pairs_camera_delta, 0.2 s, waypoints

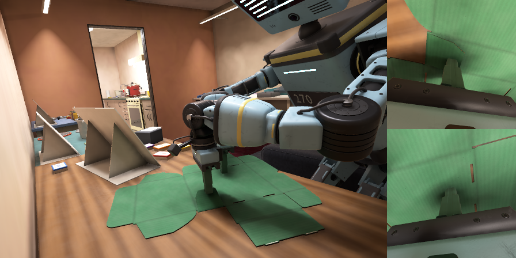R 106 140 769, 11 97 20, -20 -18 96, 0. L 41 165 615, 11 97 20, -21 -18 96, 0. Base. Camera 321, -11 -97 -21

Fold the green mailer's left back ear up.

R: position x=+1 y=+8 z=+1 rotation rx=+0.0 ry=+0.0 rz=-0.1 | L: position x=+0 y=+12 z=+5 rotation rx=+0.1 ry=+0.1 rz=+0.0 grip=+1
